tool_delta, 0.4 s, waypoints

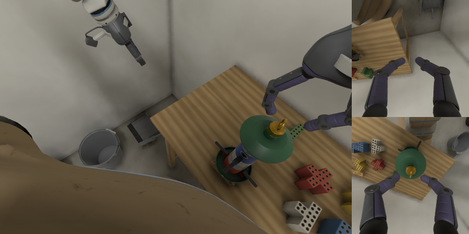R 194 237 137, 1 100 1, -88 0 48, 46, tips 0 -32 146, 0 31 147. L -115 359 425, 30 94 16, -45 0 89, 21, tips 0 19 146, 0 -19 146. Base. Head 23 60. Camera 591, 0 87 50, 100 0 0

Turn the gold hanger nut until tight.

R493435474500500500499t500500500i500501500 L500500500t500500500i500499500 B500500500
